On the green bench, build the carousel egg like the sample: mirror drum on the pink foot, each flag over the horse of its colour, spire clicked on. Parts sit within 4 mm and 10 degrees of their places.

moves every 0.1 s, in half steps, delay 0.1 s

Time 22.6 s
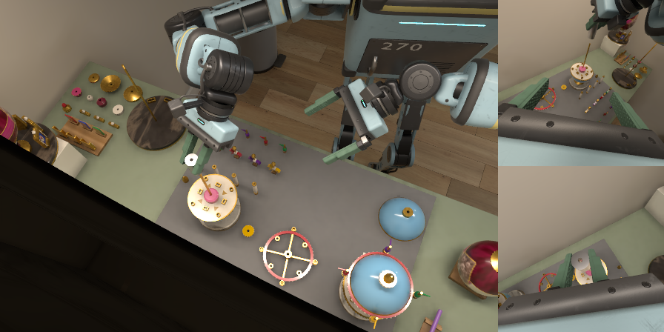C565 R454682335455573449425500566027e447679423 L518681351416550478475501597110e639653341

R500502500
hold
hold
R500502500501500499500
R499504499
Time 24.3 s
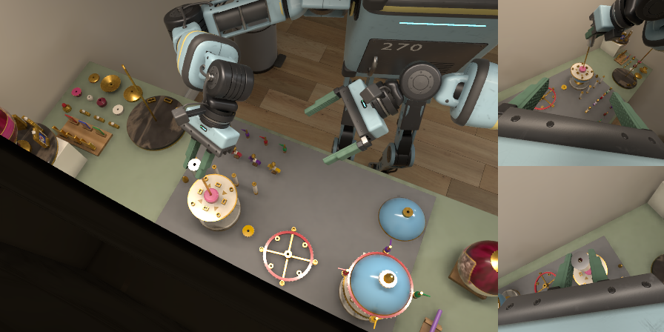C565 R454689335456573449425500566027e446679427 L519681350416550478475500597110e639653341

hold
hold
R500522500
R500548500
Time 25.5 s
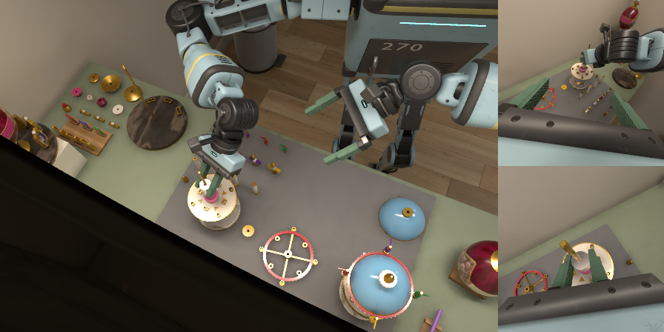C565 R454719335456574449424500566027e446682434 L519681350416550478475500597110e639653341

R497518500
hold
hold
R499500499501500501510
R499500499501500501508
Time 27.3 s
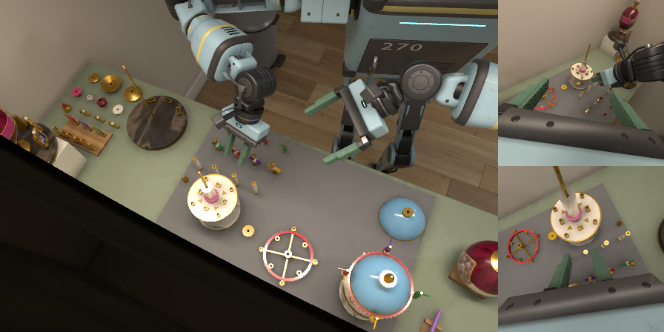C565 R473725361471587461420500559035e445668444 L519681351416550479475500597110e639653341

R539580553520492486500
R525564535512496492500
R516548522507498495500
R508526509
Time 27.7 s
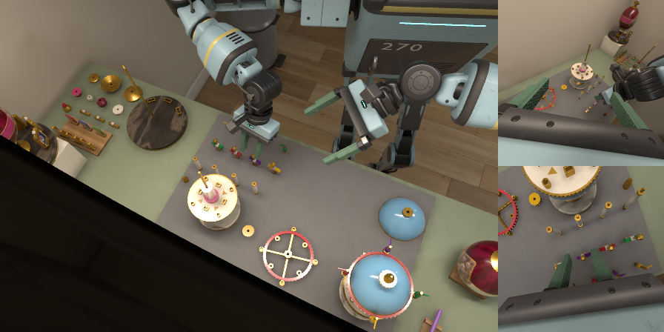C565 R481740371480594471417500556035e445667445 L519681350416550478475500597110e639653341

hold
hold
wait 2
R501516501500500500493
R502532504
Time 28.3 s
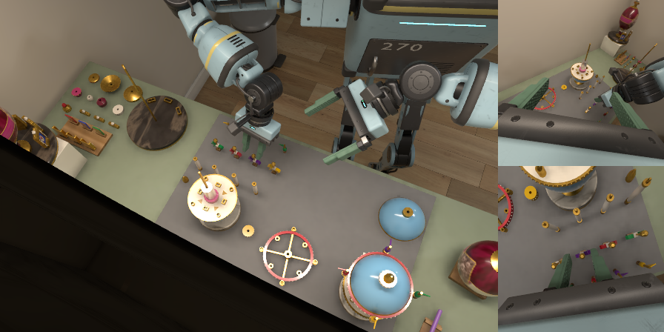C565 R481742372481594472417500555035e445669445 L519681350416550478475501597110e639653341

R502536504
R501530501
R500518500
hold
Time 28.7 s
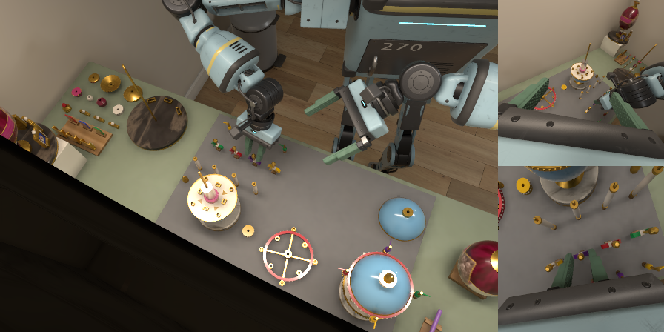C565 R482749372481594472417500555028e445673444 L519681350416550478475500597110e639653341

hold
hold
R500500500500500500480
hold
hold
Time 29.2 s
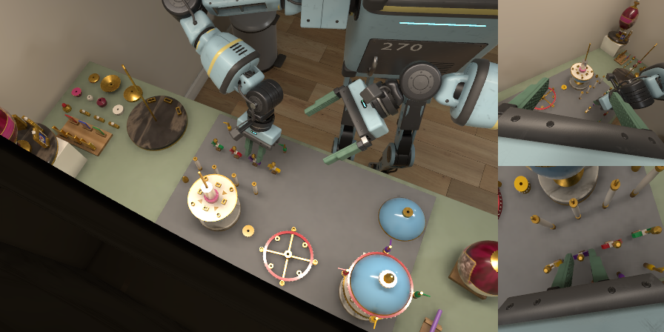C565 R482750372481594472417500555027e445673444 L519681350416550478475501597110e639653341

hold
hold
hold
R500488500500500500497
R500468500500500500497
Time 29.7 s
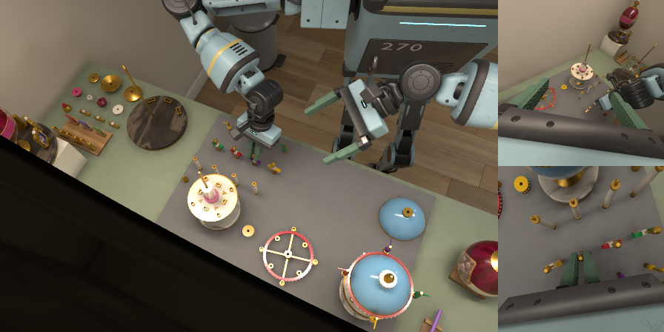C565 R482750372481594472417500555011e445673444 L519681350416550478475500597110e639653341

R497442497499500501497
R492420491499500499497
R477408474500498500500
R458406454500498500500
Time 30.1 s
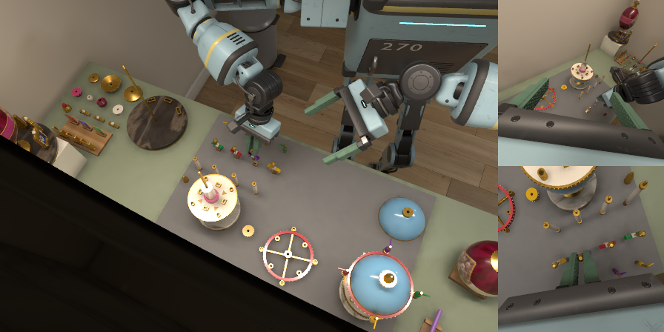C565 R481738371481594471417500555011e445666446 L519681350416550478475501597110e639653341

R444416437
R434432423501498499500
R436450422501496499500e499562453
R443466428
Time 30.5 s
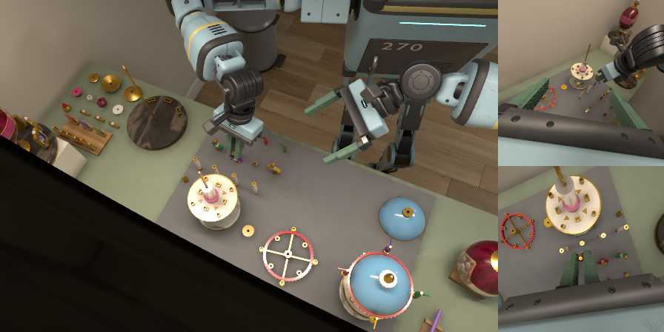C565 R469720359482594471416500554011e445668443 L519681351416550478475501597110e639653341

R456482445
R471506464499500501500
R483514480
R493510493
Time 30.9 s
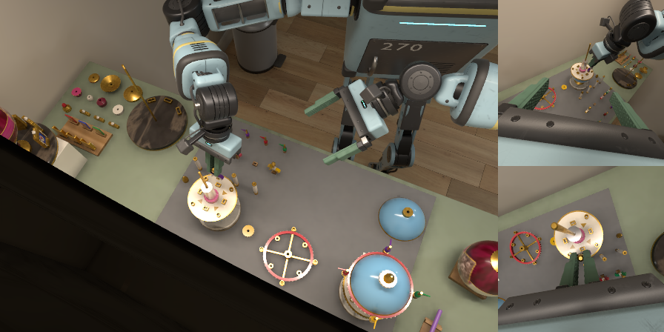C565 R459717346483594471415500553011e446678434 L519681350416550478475500597110e639653341

R499502499
hold
hold
R500502500
R501504501501502501500
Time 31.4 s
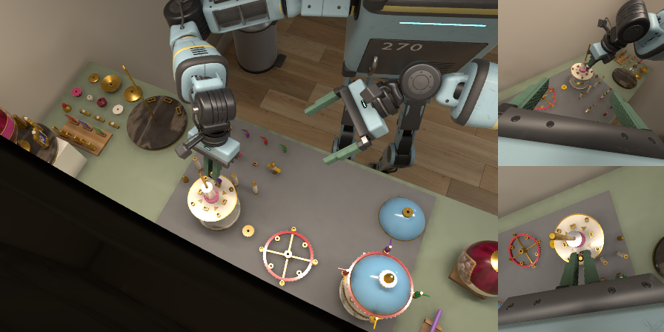C565 R459717345482594471415500553011e446679434 L519681350416550478475501597110e639653341

R504506501501504501500
R503508500
R500510500
R500512500
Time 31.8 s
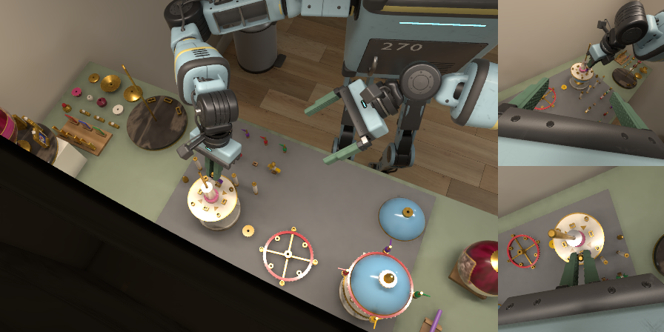C565 R459719345481594472416499554011e446679433 L519681350416550478475500597110e639653341

R500512500
R500510500
R500510500
R500510500
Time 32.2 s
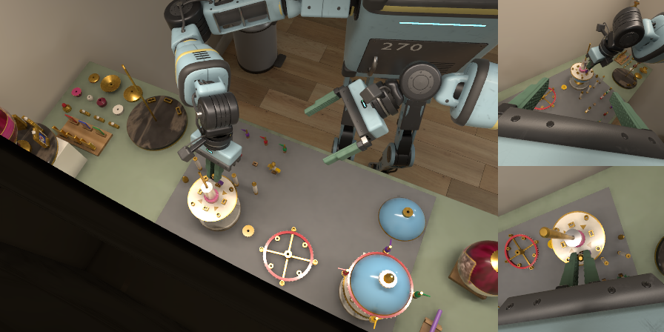C565 R459721345481594472416499554011e446680433 L519681350416550478475500597110e639653341

R500508500
hold
hold
R500502500501500501503
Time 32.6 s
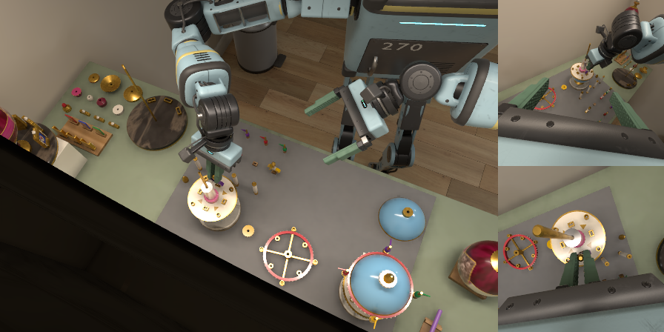C565 R459722345481594472416499554011e446680434 L519681350416550478475501597110e639653341

hold
hold
hold
hold
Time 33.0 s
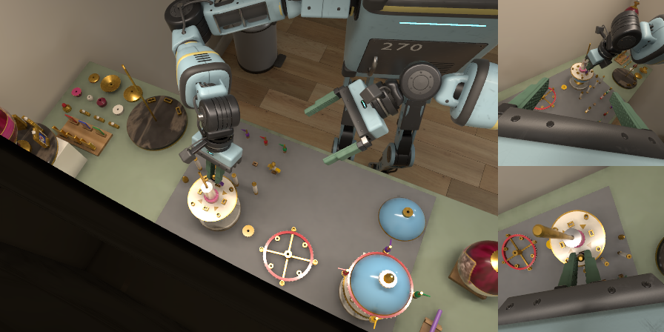C565 R459723345480594472416499554014e446680433 L519681350416550478475500597110e639653341

hold
hold
hold
hold
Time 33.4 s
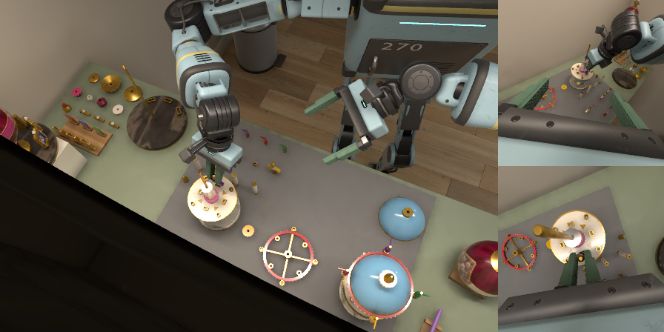C565 R459723345480594472416499554014e446680433 L519681350416550478475500597110e639653341

hold
R500500500500500500514
hold
hold
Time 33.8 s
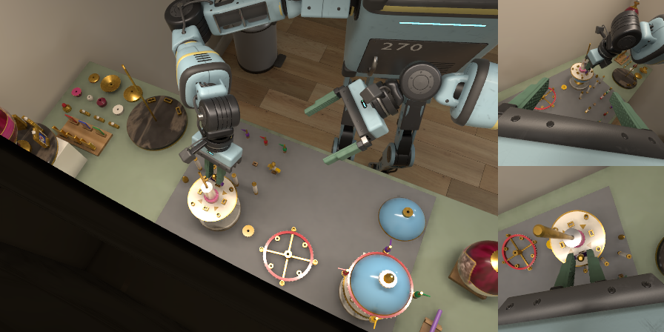C565 R459723345480594472416499554028e446680433 L519681350416550478475501597110e639653341

hold
R501492501499500499500
R503472505
R507462519499504499500
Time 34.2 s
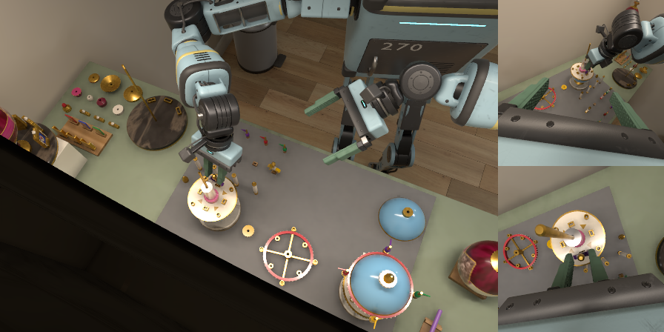C565 R459721345481594472416499554028e446680434 L519681350416550478475500597110e639653341

R517468544499510499500
R523490571500518500500
R524524591500528500500
R524554596500532500500
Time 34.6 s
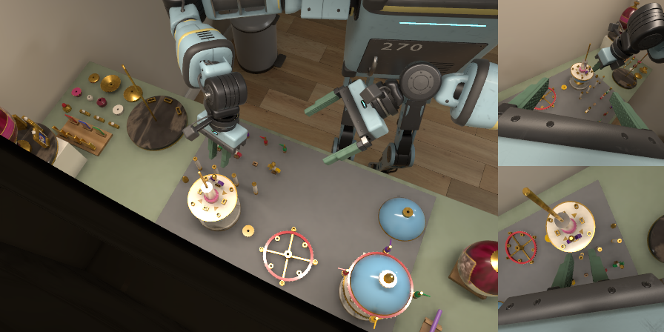C565 R463717357478594473422500563028e445671441 L519681350416550479475500597110e639653341

R521572588500532500500
R516578573500530500500
R509576553500526500500
R504566535500518500500
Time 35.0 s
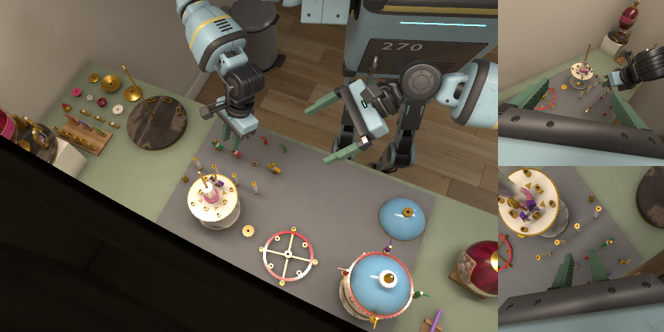C565 R467732375473594479439500579028e446656450 L519681350416550479475500597110e639653341

R503552521501510499500
R501534511
R499514504500502500500
hold
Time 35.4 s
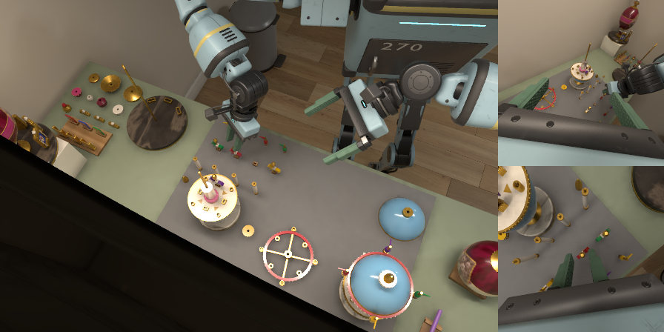C565 R468742379472594481444500583028e446659449 L519681350416550478475500597110e639653341

hold
R501516499
R500534500
R500538500
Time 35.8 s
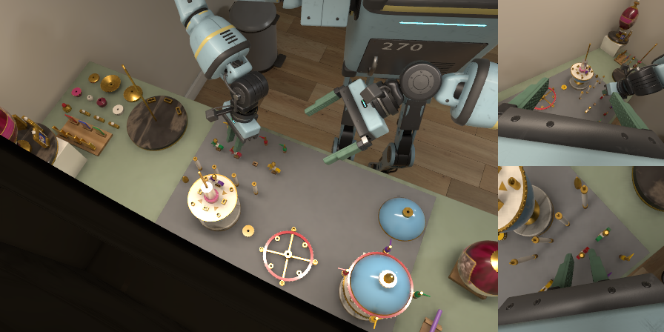C565 R468745379472594481445500583028e446659449 L519681351416550478475501597110e639653341

R500530500
R501518501
hold
hold
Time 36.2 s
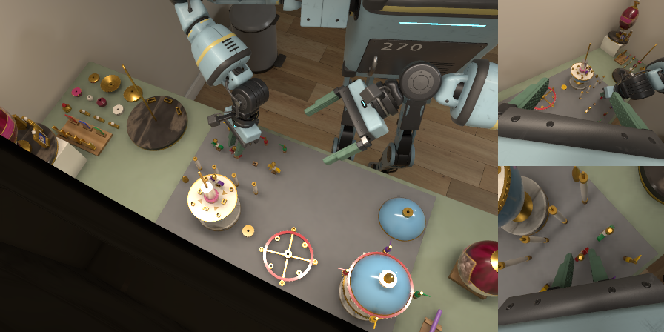C565 R468750379472594481445500583028e445664447 L519681350416550478475500597110e639653341

hold
R499500499500500500480
hold
hold
hold
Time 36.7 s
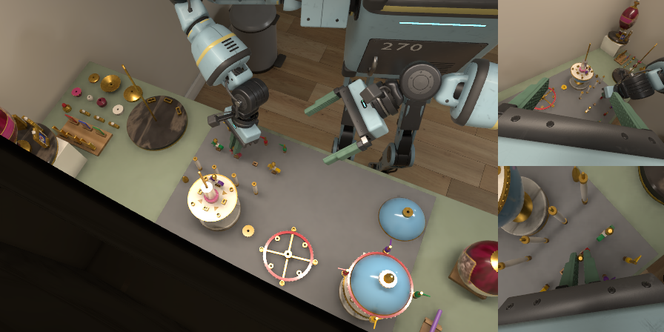C565 R468750379472594481445500583011e445664447 L519681350416550478475501597110e639653341

hold
hold
R500488500
R501468501
R503442500500494500500
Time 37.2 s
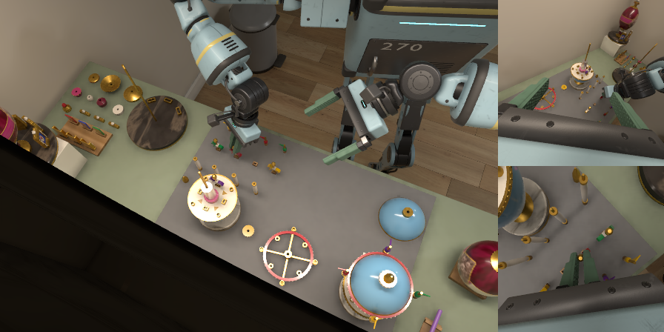C565 R468748379472594481445500583011e445663447 L518681350416550478475500597110e639653341

R501422499500484500500
R501404499500466500500e520422544
R504392498500444500500
R501392490500434500500
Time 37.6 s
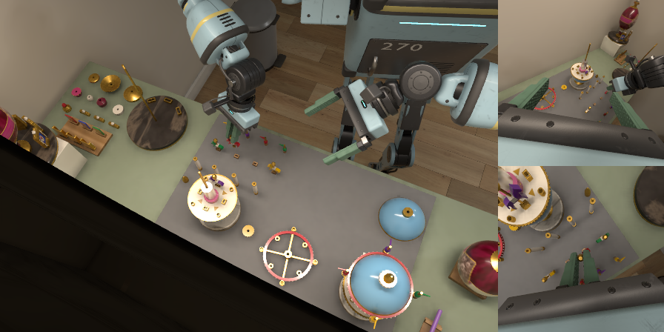C565 R468730379476594476430500571011e448651453 L519681350416550479475500597110e639653341

R494402476500434500500e538424544
R483414461501434499500e523462523
R471436442501432499500
R460456425500432500500
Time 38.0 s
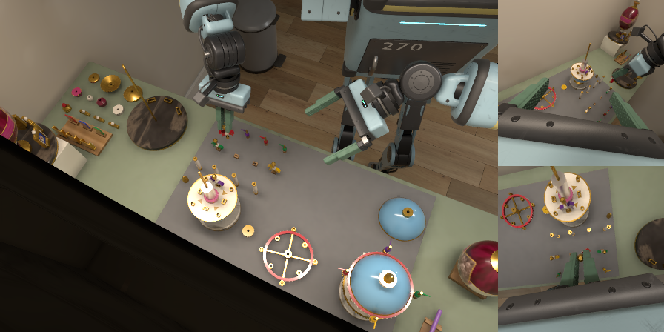C565 R466710373490594467404500529011e455635463 L519681350416550478475500597110e639653341

R454476414500430500500
R449490410500430500500
R454502419500438500500
R461508436500448500500e479650415
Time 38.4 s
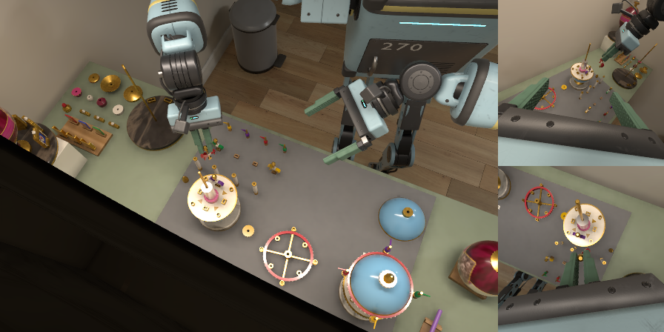C565 R455705354508594466402501479011e447651452 L519681350416550478475501597110e639653341

R464512444499454501500e497638407
R474528451500458503500e508594419
R482550463500464503500e511560445
R489552479500476503500e507530477
